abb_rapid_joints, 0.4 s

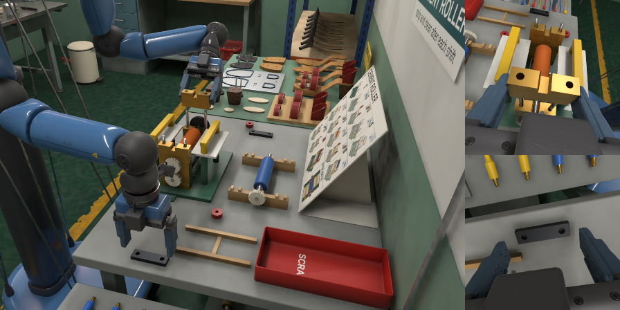R joints 10 4 87 0 -91 80, 459 -282 887, 0 0 -100, -100 0 0, 92. L joints 18 2 99 57 -111 -91, 429 144 1033, 0 -83 -56, -100 0 0, 80. Torso joints 834. Base. Camera 745 -787 1467, -18 82 -54, 97 24 3
T_ROB_R: MoveAbsJ [9.9,4.5,87.0,-0.1,-91.2,80.4], vmax, fine, tool0;
T_ROB_R: g_MoveTo 91.7;
T_ROB_L: MoveAbsJ [18.0,1.7,98.9,57.3,-110.9,-91.1], vmax, fine, tool0;
T_ROB_L: g_MoveTo 79.8;
Set_torso [833.9];
Set_base [0.0,0.0,0.0];

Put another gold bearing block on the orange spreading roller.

T_ROB_L: MoveAbsJ [18.2,1.5,98.3,57.2,-110.6,-91.9], vmax, fine, tool0;
T_ROB_L: g_MoveTo 65.6;
Set_base [0.1,0.0,0.0];
